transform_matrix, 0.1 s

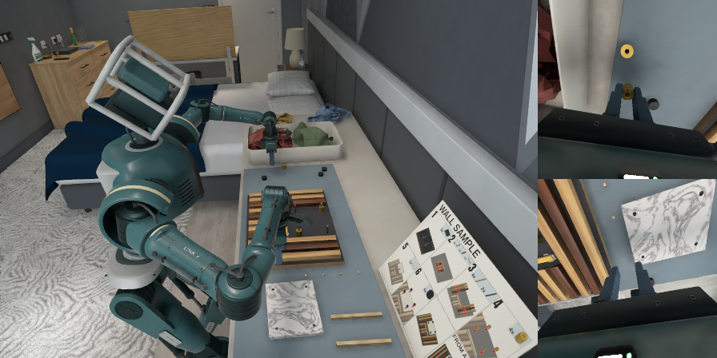R 378 -134 122, 0 0 -100, -1 -100 0, 27. L 392 543 63, 1 0 -100, -1 -100 0, 18. Base. Camera 355 -888 858, 1 85 -53, 100 -4 -5
right matrix: 1.000 -0.010 -0.001 0.378 -0.010 -1.000 -0.004 -0.134 -0.001 0.004 -1.000 0.122; gripper: 0.027
left matrix: 1.000 -0.015 0.005 0.392 -0.015 -1.000 0.001 0.543 0.005 -0.001 -1.000 0.063; gripper: 0.018
base: 0.000 0.000 0.000

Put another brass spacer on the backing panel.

right matrix: 1.000 -0.010 -0.001 0.378 -0.010 -1.000 -0.004 -0.135 -0.001 0.004 -1.000 0.122
left matrix: 1.000 -0.015 0.003 0.401 -0.015 -1.000 0.001 0.497 0.003 -0.001 -1.000 0.090; gripper: 0.000
